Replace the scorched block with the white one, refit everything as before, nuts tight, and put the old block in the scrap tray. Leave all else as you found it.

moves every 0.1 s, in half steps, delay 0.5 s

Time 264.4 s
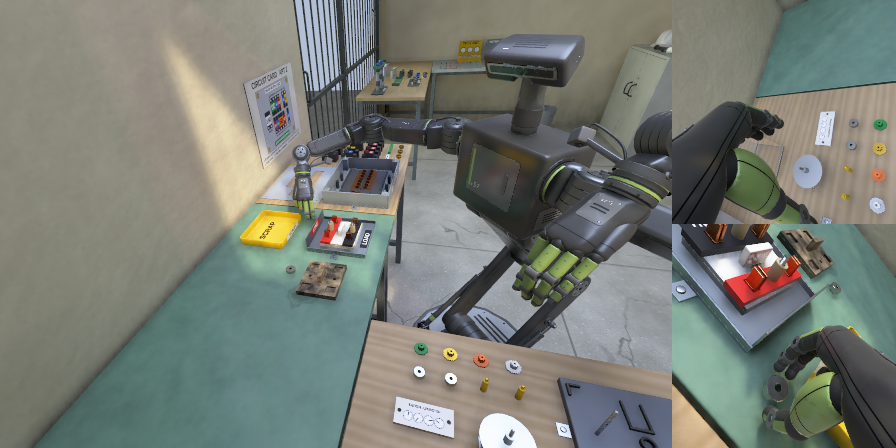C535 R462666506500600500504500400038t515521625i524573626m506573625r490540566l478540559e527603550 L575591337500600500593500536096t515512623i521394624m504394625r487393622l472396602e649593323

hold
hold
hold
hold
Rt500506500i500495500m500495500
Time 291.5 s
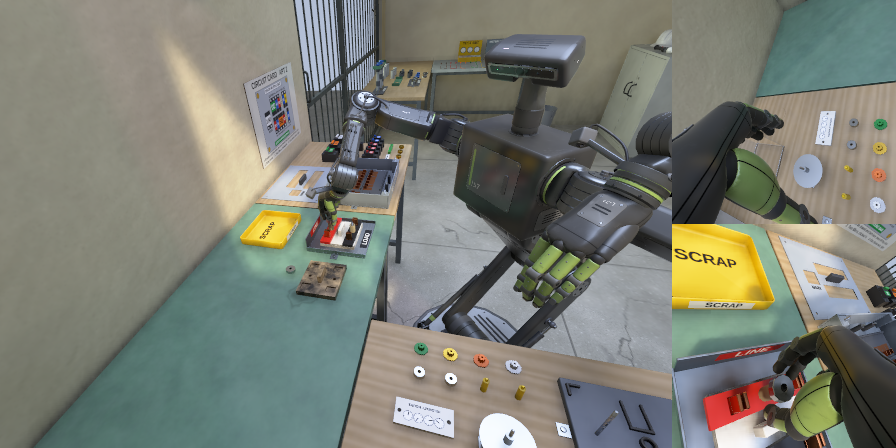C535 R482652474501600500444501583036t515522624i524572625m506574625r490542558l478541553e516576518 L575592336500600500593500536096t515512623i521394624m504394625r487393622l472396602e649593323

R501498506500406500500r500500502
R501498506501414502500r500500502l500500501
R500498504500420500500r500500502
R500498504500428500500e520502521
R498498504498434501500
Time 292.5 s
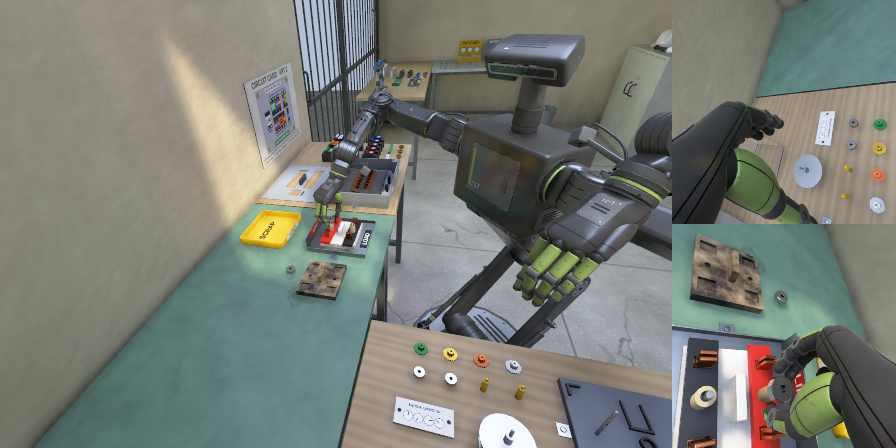C535 R484652474501600501426501433036t515522624i523572626m506572625r490541566l478539559e535586557 L575591337500600500593500536096t515512623i521394624m504394625r487393622l472396602e649593323

R501500502500404500500
R500498500501398502500
R500500500501396502500
R501502502500394500500
R501500502502394499500e452496403
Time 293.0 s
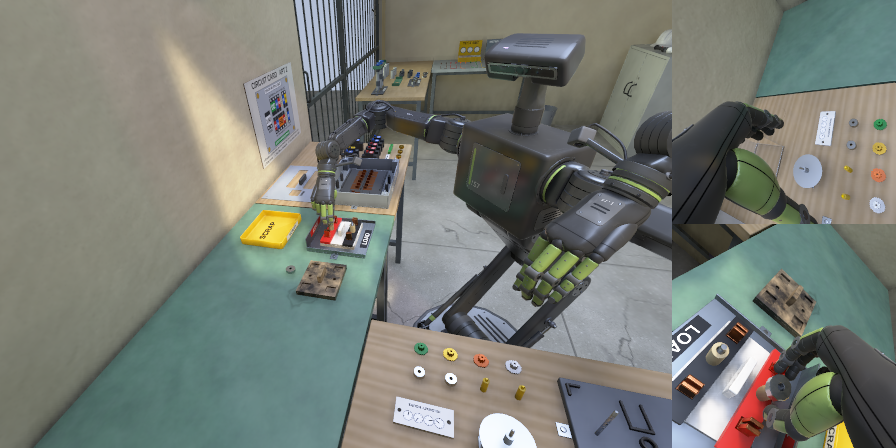C535 R483652475500600501488501401036t515522624i523572626m506572625r490541566l478539560e533593556 L575591337500600500593500536096t515512623i521394624m504394625r487393622l472396602e649593323

R500500500503394501500
R500498500501394502500e469488408
R501500502501394502500
R498498501502394503500
R498498501502394503500e491472444
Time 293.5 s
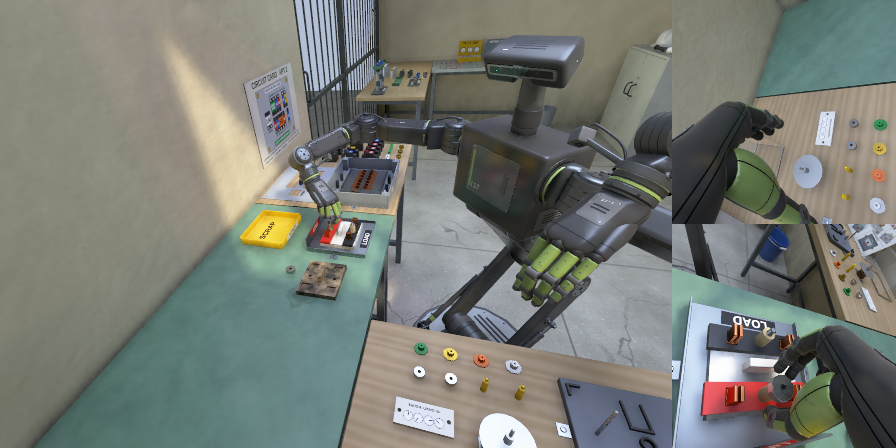C535 R483652475500600499576500435036t515522624i523572626m506572625r490541566l478539560e520598538 L575591337500600500593500536096t515512623i521394624m504394625r487393622l472396602e649594323

R498498501504404502500e497458457
R499496503503444501500
R499498503500482500500
R500500504
hold
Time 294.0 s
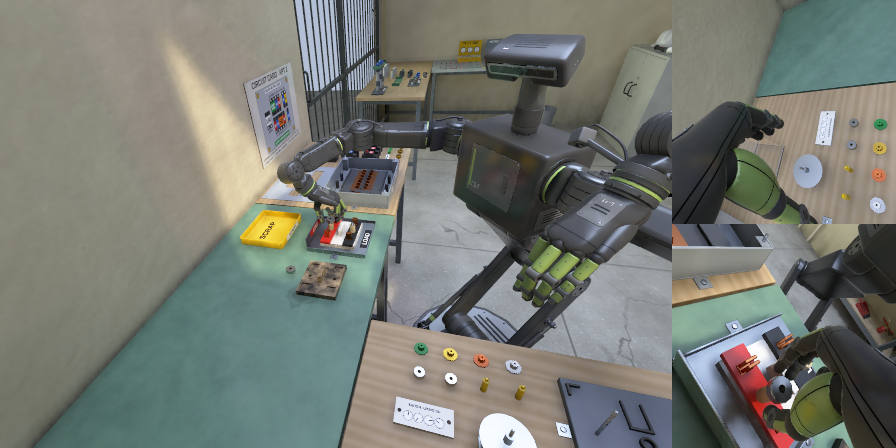C535 R482652474500600499596500529036t515522624i523572626m506572625r490541566l478539560e512596516 L575591337500600500593500536096t515512623i521394624m504394625r487393622l472396602e649593323

hold
R501498502501502502500t500505500i500495500m500496500
R501498502501504502500
R501498502500504500500t500505500i500494500m500496500
R502498503499504498500t500504500i500494500m500496500
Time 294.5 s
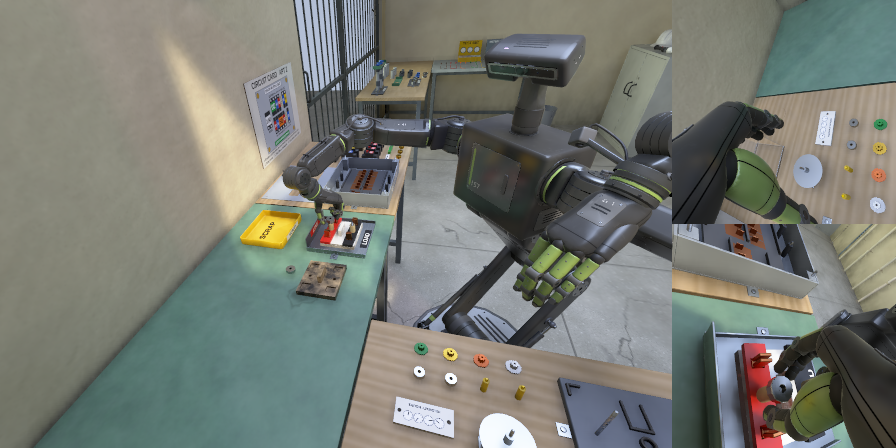C535 R482651475500600499580500560036t515522624i523572626m506572625r490541566l478539560e512591510 L575591337500600500593500536096t515512623i521394624m504394625r487393622l472396602e649593323

R501498502500506500500t500504500i500494500m500501500
R501500502500510500500t500501500i500498500m500499500
R501500502500520500500t501506499i499496499m500497499r500500499l501501499
R500500504498536501500t501513496i499493497m500493498r500500497l501501497
R502498503498564501500t502515496
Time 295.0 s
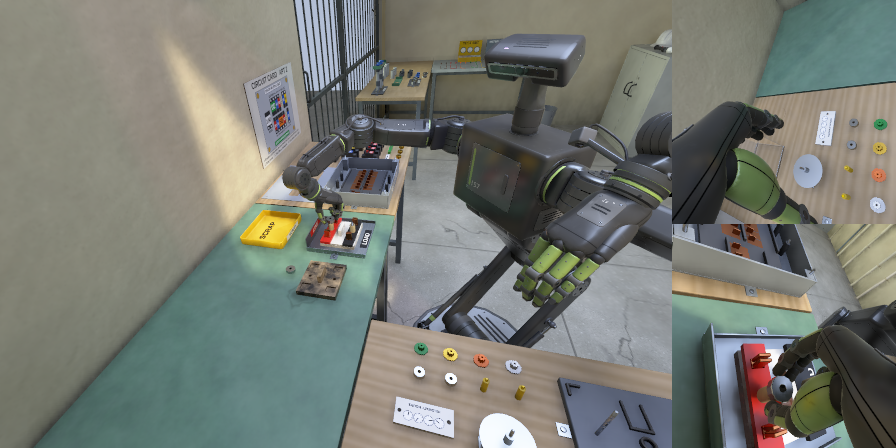C535 R482651474500600500581500558027t515526624i524567626m506569625r490541566l478539560e512591511 L575591336500600500593500536096t515512623i521394624m504394625r487393622l472396602e649593323

R502498503500588500500t502515496i499491498m500492498r500500497e505506535
R503498505500598500500t502515496r500500497l501500498
R503496505500602500500i498491498m499491497l501500498
R503498505498602501500t503516495i498491497r500500497l500500498e525498583
R502498503498602501500t503517495i498491497r500501497l500500498
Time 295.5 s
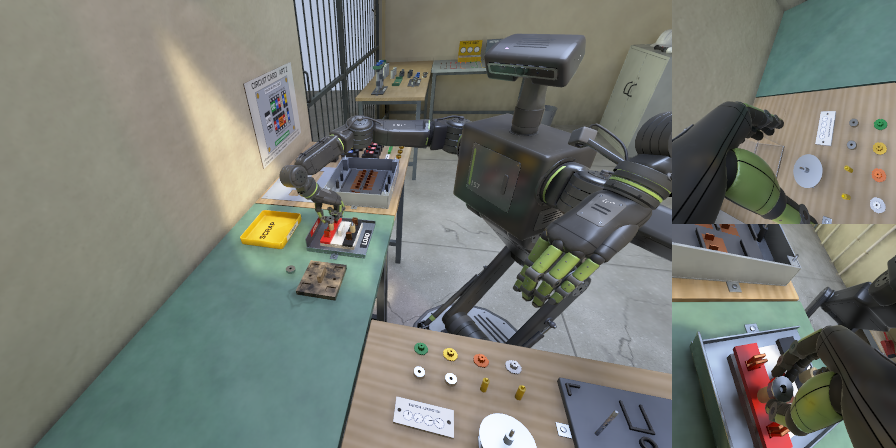C535 R482652475499600500593501538023t515528624i524565625m506568625r490541564l479540558e512592512 L575591336500600500593500536096t515512623i521394624m504394625r487393622l472396602e649593323

R502496503498602501500m500491497l500500498
R502496503498602501500r500501497l500501498e545494588
R501496502498602501500
R501496502498602501500
R501494502499592503500t503516495i498490497r500501499l500501499e548484559
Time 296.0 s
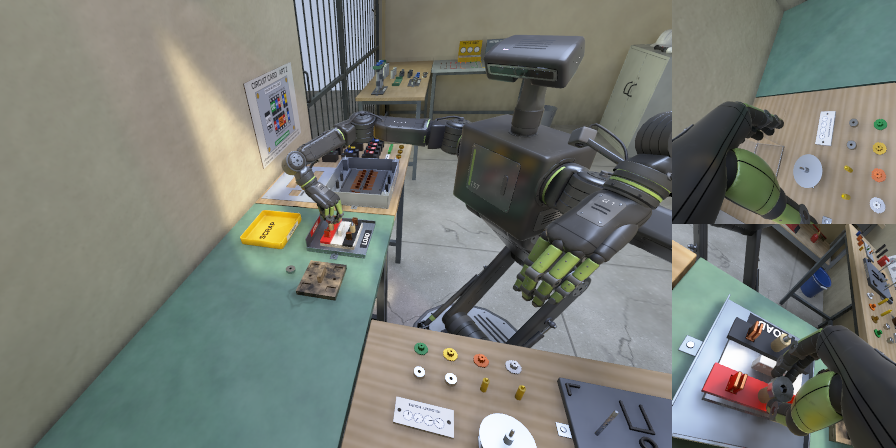C535 R483652475500600501590501456022t514529624i524564626m506567625r490540561l479540555e516594528 L575591337500600500593500536096t515512623i521394624m504394625r487393622l472396602e649594323

R501494502499582503500
R500494500498576501500e530476529
R502494499498570501500
R503494501499566503500e516490514
R503494501500568500500e508508509
